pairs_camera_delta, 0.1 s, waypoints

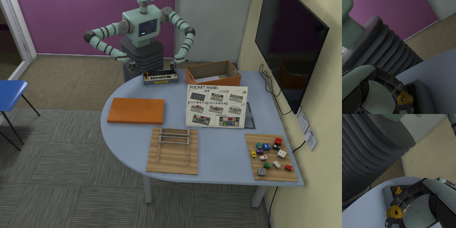R -319 -361 2266, -1 73 68, 68 -49 54, 16, tips 12 24 104, 20 53 105, 5 54 105. L 23 -388 2406, -3 73 69, 57 57 -59, 16, tips 14 -23 104, 19 -52 106, 5 -50 105. Base. Camera 1419, 2 -73 -68

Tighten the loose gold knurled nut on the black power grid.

R: position x=+0 y=+0 z=+0 rotation rx=+0.3 ry=+0.2 rz=+0.7 grip=-14 thumb thumb_x=+2 thumb_y=+19 thumb_z=-6 index index_x=-2 index_y=-9 index_z=-3 middle middle_x=-1 middle_y=-10 middle_z=-4 | L: position x=+0 y=+0 z=+0 rotation rx=-0.3 ry=+9.7 rz=+8.2 grip=-14 thumb thumb_x=+0 thumb_y=-18 thumb_z=-6 index index_x=-1 index_y=+9 index_z=-4 middle middle_x=+0 middle_y=+8 middle_z=-4 | base forward=+0 left=+0 turn_left=+0.0
